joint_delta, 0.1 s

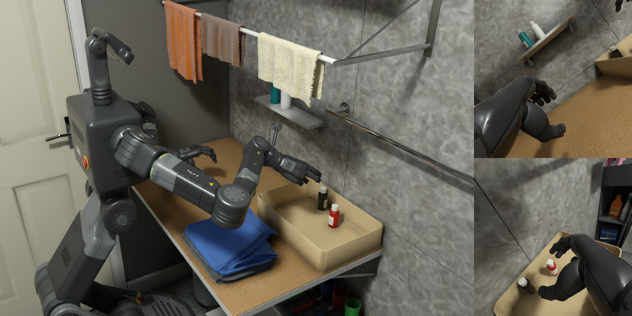R joints 57 59 -60 112 19 -80 138, 570 -340 1022, 71 23 -67, 31 -95 -1, 66, tips 15 6 125, 24 87 126, 6 87 125, -10 40 66, -21 39 59. L joints 59 34 -110 132 -34 -94 99, 388 51 926, 66 -11 -74, -73 13 -67, 50, tips 15 -14 124, 21 -79 125, 4 -80 125, -13 -80 122, -27 -82 109. Torso joints 331. Base. Camera -346 -1392 1806, 46 76 -46, 85 -52 -1

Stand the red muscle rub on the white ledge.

R477498496457482528506501t500500500i500500500m500500500r500500500l500500500 L500500500500500500500501t501501500i500499500m500500500l500500500 B500500500
